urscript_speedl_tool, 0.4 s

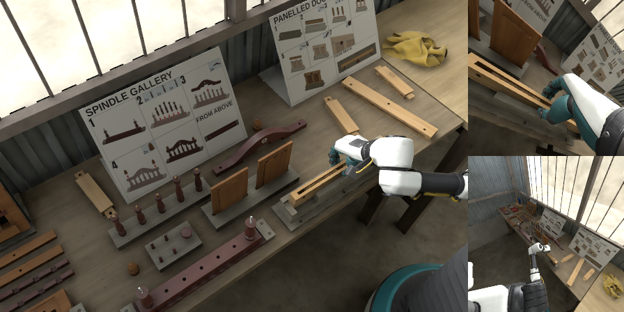R 287 953 632, -1 100 3, -53 -4 85, 19, tips 15 28 124, 23 61 125, 6 62 125, -10 43 56, -22 42 51. Base. Camera 1051, 0 82 58, 100 0 0

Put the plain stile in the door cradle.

speedl(in_tool([0.000, -0.001, 0.014, 0.00, 0.00, 0.00]), a=5)
rq_move(244)
set_thumb([0.000, 0.000, 0.000])
set_index([0.000, 0.000, 0.000])
set_middle([0.000, 0.000, 0.000])
set_ring([0.000, 0.000, 0.000])
set_little([0.000, 0.000, 0.000])
set_base([0.000, 0.000, 0.000])
